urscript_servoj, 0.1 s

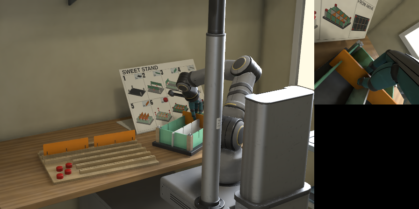R joints -114 -49 -112 98 -90 69 98, 516 -216 929, -1 -2 -100, 39 -92 2, 0, tips 13 32 104, 17 43 106, 3 44 106. Torso joints 529. Base. Camera -1020 942 1597, 81 -50 -30, -53 -85 0
servoj([-1.9899, -0.8585, -1.9593, 1.7178, -1.5752, 1.2025, 1.7152])
rq_move(255)
set_thumb([0.013, 0.032, 0.104])
set_index([0.017, 0.043, 0.106])
set_middle([0.003, 0.044, 0.106])
set_torso([0.529])
set_base([0.000, 0.000, 0.0000])

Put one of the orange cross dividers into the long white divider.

servoj([-2.0026, -0.8794, -1.9851, 1.7288, -1.6043, 1.1881, 1.7464])
set_thumb([0.014, 0.043, 0.101])
set_index([0.017, 0.035, 0.103])
set_middle([0.003, 0.040, 0.104])
set_base([0.000, 0.000, 0.0001])
